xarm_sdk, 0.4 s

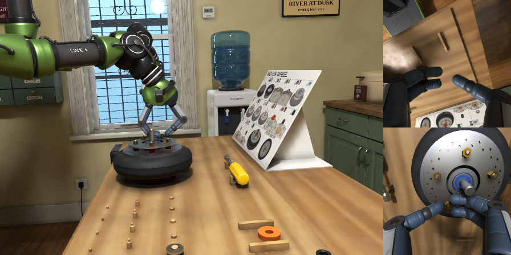R 471 23 109, 0 -1 -100, -100 -8 0, 10, tips 0 -14 129, 12 13 130, -12 13 131. L 444 359 169, 0 0 -100, 49 87 0, 16, tips 0 17 129, 12 -16 131, -12 -16 131. Base. Camera 486 -800 284, 7 98 -18, 100 -8 -4
right.set_servo_cartesian([471.1, 22.7, 108.6, 179.9, -0.7, -85.6])
right.set_gripper_position(65)
right.move_thumb(0.0, -14.0, 129.3)
right.move_index(11.5, 12.8, 130.4)
right.move_middle(-11.5, 12.8, 130.6)
left.set_servo_cartesian([443.8, 359.4, 168.7, -179.9, 0.0, 150.3])
left.set_gripper_position(108)
left.move_thumb(0.0, 17.2, 129.2)
left.move_index(11.5, -15.8, 130.6)
left.move_middle(-11.5, -16.0, 130.9)
base.move(0.0, 0.0, 0.0)

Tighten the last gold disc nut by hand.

right.set_servo_cartesian([472.1, 23.3, 108.3, 180.3, -0.2, -83.9])
right.set_gripper_position(47)
right.move_thumb(0.0, -11.5, 129.3)
right.move_index(11.5, 10.2, 130.3)
right.move_middle(-11.5, 10.2, 130.5)
left.set_servo_cartesian([443.7, 359.7, 168.6, -179.9, 0.0, 150.3])
left.set_gripper_position(109)
left.move_index(11.5, -16.2, 131.0)
left.move_middle(-11.5, -15.4, 130.9)
base.move(-0.1, 0.0, 0.0)
